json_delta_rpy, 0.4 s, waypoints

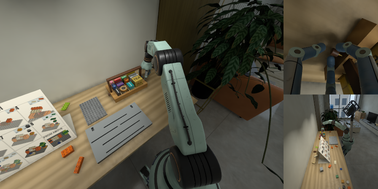R 572 -260 975, 0 19 -98, 2 98 19, 25, tips 0 -20 147, 18 10 146, -18 11 146. Base. Head -36 49. Camera 35 164 1529, 53 -39 -75, -59 -80 0

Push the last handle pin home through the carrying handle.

{"arm": {"position": {"x": -0.4, "y": -2.1, "z": 11.1}, "thumb": {"thumb_x": 0.0, "thumb_y": 0.3, "thumb_z": 0.1}, "index": {"index_x": 0.2, "index_y": 0.0, "index_z": 0.2}, "middle": {"middle_x": 1.0, "middle_y": 0.0, "middle_z": 0.0}}, "base": {"forward": 0.0, "left": -0.1, "turn_left": 0.0}, "head": {"pan": 0.1, "tilt": 0.0}}
